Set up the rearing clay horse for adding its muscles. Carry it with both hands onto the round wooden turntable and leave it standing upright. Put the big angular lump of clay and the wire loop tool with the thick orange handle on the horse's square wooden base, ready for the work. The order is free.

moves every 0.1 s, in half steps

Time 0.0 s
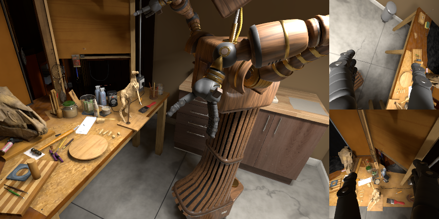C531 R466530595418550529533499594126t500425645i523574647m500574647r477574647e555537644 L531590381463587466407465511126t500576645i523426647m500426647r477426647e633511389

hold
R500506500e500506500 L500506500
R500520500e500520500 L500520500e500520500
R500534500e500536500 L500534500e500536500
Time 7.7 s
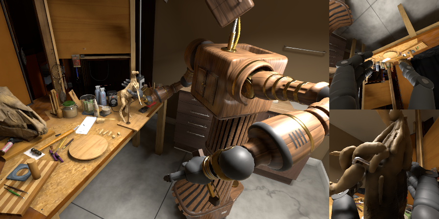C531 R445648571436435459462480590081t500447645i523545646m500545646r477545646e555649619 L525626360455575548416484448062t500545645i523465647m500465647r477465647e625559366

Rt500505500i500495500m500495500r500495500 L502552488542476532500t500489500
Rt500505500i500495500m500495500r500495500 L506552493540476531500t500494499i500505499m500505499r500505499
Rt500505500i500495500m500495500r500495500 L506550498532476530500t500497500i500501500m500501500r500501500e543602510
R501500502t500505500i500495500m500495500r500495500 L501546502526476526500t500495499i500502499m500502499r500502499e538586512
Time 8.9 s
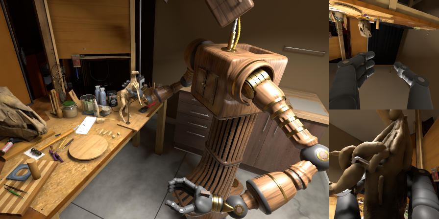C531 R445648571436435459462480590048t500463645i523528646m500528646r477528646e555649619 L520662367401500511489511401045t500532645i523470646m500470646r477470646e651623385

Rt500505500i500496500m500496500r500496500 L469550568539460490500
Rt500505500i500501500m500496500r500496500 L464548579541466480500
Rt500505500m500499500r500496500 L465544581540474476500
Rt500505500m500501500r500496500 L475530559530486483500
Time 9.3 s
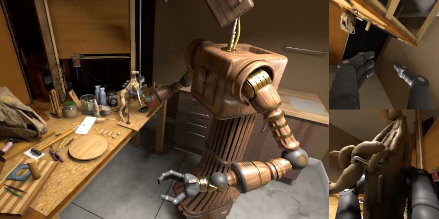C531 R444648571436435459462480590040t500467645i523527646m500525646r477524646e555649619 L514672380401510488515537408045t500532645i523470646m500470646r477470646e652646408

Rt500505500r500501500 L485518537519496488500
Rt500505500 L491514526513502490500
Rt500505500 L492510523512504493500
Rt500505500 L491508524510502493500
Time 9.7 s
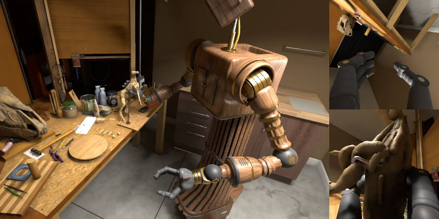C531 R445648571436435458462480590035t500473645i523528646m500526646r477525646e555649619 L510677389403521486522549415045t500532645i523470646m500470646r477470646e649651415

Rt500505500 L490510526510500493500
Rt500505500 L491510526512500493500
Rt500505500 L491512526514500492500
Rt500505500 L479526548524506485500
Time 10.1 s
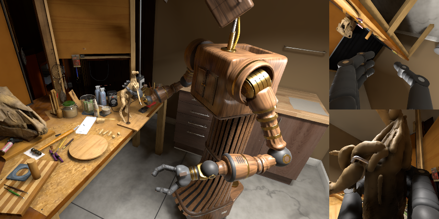C531 R444648571436435459462480590030t500479645i523528646m500526646r477525646e555649619 L508679395404527488525555420045t500532645i523470646m500470646r477470646e647655421

Rt500505500 L467544580537514480500
Rt500505500 L459552601545520478500
Rt500505500 L458554603546524480500
Rt500502499i500499500m500499500r500499500 L457558602548528486500
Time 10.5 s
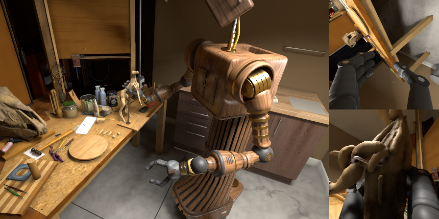C531 R444648571436435459462480590025t500484645i523528646m500526646r477525646e555649619 L500691415410541511526573436045t500532645i523470646m500470646r477470646e634665435

Rt500512495i500493499m500493499r500493499 L456560600550530489500
Rt500522489i500487497m500487497r500487497 L457556597551528493500
Rt500525486i500485496m500485495r500485495 L459554596552526495500
Rt500521489m500487496 L463550586549522498500
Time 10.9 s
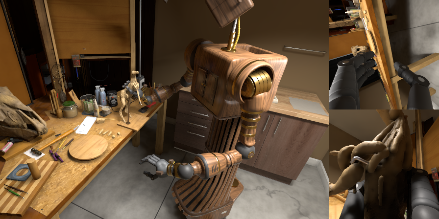C531 R444648571436435459462480590012t500491641i523522645m500521645r477519645e555649618 L491703438417535543520591463045t500532645i523470646m500470646r477470646e617670445

Ri500488497m500487497r500488497 L470542572542516501500
Rm500489498r500490498 L480532554532512499500
Ri500490498 L486520539522508499500
L494510520511504500500
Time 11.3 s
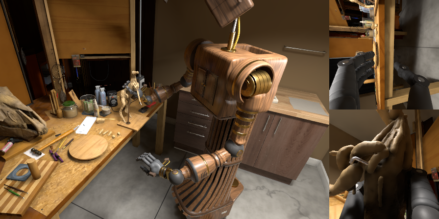C531 R444648571436435459462480590009t500492640i523520644m500519644r477517644e555649618 L485710451422522558517598486045t500532645i523470646m500470646r477470646e606670449

L498504505504502500500
hold
hold
R505502502500500500500
hold
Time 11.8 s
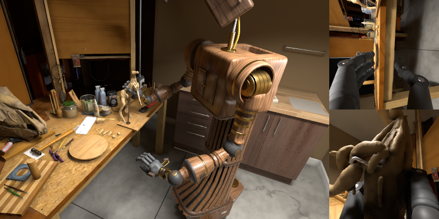C531 R444648571436435459462480590009t500493640i523520644m500519644r477516644e555649618 L485710451422521559516598488045t500532645i523470646m500470646r477470646e605670448

hold
R513502505496500502500
R524500509491500504500t500517493
R535496511487500506500
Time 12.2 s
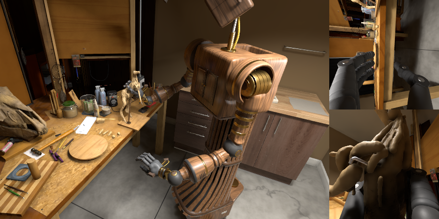C531 R447647572438432461462483591008t500493640i523519644m500519644r477516644e556649618 L485710451422521559516598487045t500532645i523470646m500470646r477470646e605670448

R548498510485500505500
R551500491486500502500
R547500469488500498500
R544508457491500495500t500513493m500489497r500490497
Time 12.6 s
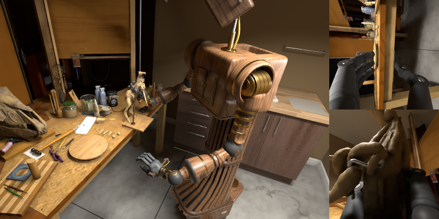C531 R456646569439429465462488592005t500496640i523518644m500518644r477517644e562650618 L485710451422521559516598487045t500532645i523470646m500470646r477470646e605670448

R539506450493500494500
R534506448493500494500t500511495r500489497
R528506444491498495500
R520506441492496497500
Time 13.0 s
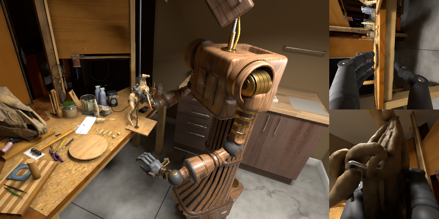C531 R462646557438429465461489591003t500497639i523518644m500517644r477517644e570654612 L485710451422521559516598487045t500532645i523470646m500470646r477470646e605670448

R510506437494496496500t500510496i500493498
R501504436494496496500
R493504438492496497500
R484504439495494498500
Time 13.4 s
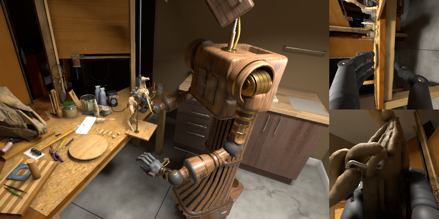C531 R462646544439429464458490590003t500497639i523517643m500517644r477517644e572660601 L485710451422521559516598487045t500532645i523470646m500470646r477470646e605670448

R480504439495494498500
R478502440495494498500
R478502440495494498500t500509496r500489497
R478502440495494498500
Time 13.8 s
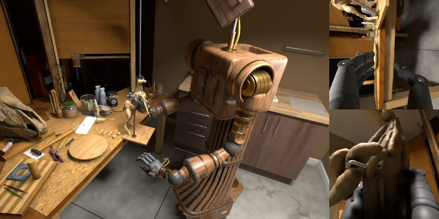C531 R458646532441429461455490589003t500496639i523517643m500517644r477517643e569665589 L485710451422521559516598487045t500532645i523470646m500470646r477470646e605670448

R478502440496494500500
R478502440496494500500
R476502440495494498500
R476502439495494498500
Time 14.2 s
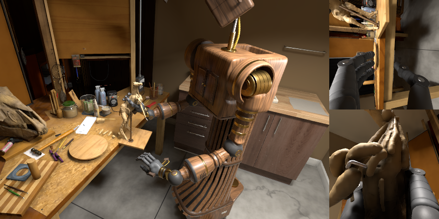C531 R454646521442429459452490587003t500496639i523517643m500517644r477517643e565669577 L485710451422521559516598487045t500532645i523470646m500470646r477470646e605670448

R476502439496496500500t500508497i500493498m500489497r500489497
R476502440496496500500
R478502440496496500500
R476502440496496500500
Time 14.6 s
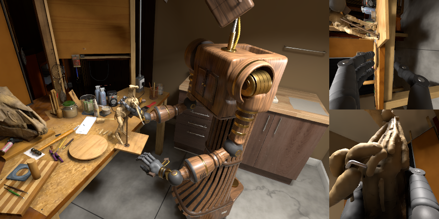C531 R449646507444429458450489586004t500496640i523517643m500517644r477516643e560670565 L485710451422521559516598487045t500532645i523470646m500470646r477470646e605670448

R476502440497496497500
R478504444497496497500
R480504450
R484504459497498499500
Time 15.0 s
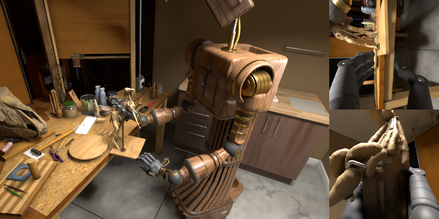C531 R445646497444430456448489585004t500496640i523517643m500517644r477516643e555670556 L485710451422521559516598487045t500532645i523470646m500470646r477470646e605670448

R486504469
R491504480497498497500
hold
Rt500508498m500489496
hold
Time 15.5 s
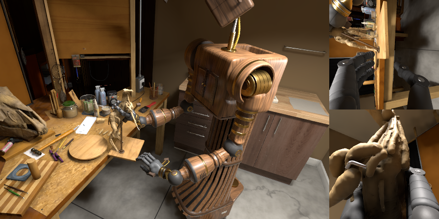C531 R444647494444430455447488584004t500495640i523517643m500516643r477516643e553670553 L485710451422521559516598487045t500532645i523470646m500470646r477470646e605670448

hold
L491506510501502502500t500499500
L483512521502504504500
Rt500510496m500491498 L473516529502504506500
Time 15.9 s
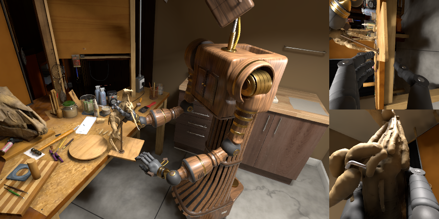C531 R444647494444430455447488584004t500495641i523517643m500516643r477516643e553670553 L484711454423519561515598488045t500532645i523470646m500470646r477470646e603670449

L467518534502504506500
L467516534502504504500
L468510527t500498500i500502500m500502500r500502500
L474506520t500495500i500505500m500505500r500505500
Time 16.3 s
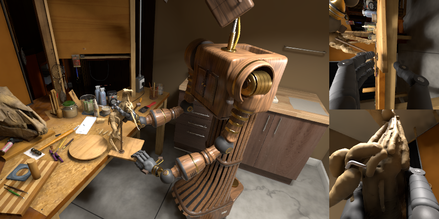C531 R444647494444430455447488584004t500495641i523517643m500517643r477516643e553670553 L477714461424516563511599489044t500531645i523470646m500470646r477470646e594669452

L479504518
L487502510t500495500i500505500m500505500r500505500
L494502502t500495500i500505500m500505500r500505500
Rt500509497m500490497 Lt500495500i500505500m500505500r500505500
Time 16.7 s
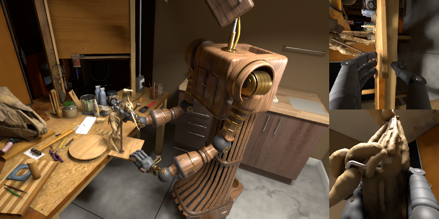C531 R444647494444430455447488584004t500495641i523517643m500517643r477516643e553670553 L474715463424516563511599488031t500525645i523477646m500477646r477477646e591669453

Lt500495500i500505500m500505500r500505500
Lt500495500i500505500m500505500r500505500
Lt500495500i500505500m500505500r500505500
Lt500495500i500505500m500505500r500505500
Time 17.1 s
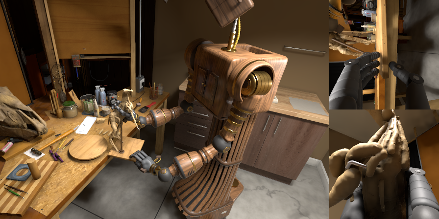C531 R444647494444430455447488584004t500495641i523517643m500517643r477516643e553670553 L474715463424516563511599488020t500520645i523482646m500482646r477482646e591669453

Lt500495500i500505500m500505500r500505500
Lt500495500i500505500m500505500r500505500
Lt500495500i500501500m500501500r500501500
Lt500495500i500499500m500499500r500499500
Lt500492497i500505498m500505498r500505498
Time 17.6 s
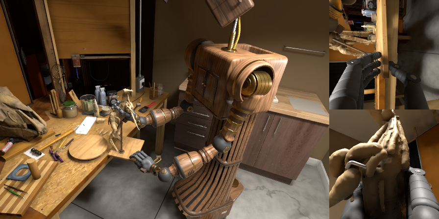C531 R444647494444430455447488584004t500495641i523517643m500517643r477516643e553670553 L474715463424516563511599488013t500515645i523485647m500485647r477485647e591669453

Lt500483492i500512496m500512496r500512496
Lt500475485i500518493m500518493r500518493
Lt500475485
Lt500474485i500517493m500517493r500517493
R498502496
R499490498 L499488498
